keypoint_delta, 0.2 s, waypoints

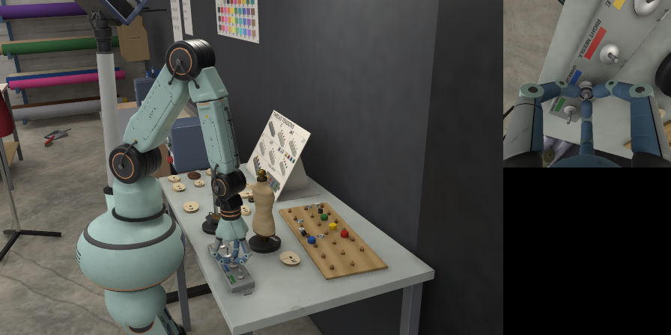R -86 743 1186, 0 100 0, 94 0 35, 19, tips 0 -19 132, 15 8 132, -14 8 132. Base. Camera 782, -2 35 94, 100 5 0

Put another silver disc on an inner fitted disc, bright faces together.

R500501500513501505486501495t500504498i495495496m506496496 B500500500
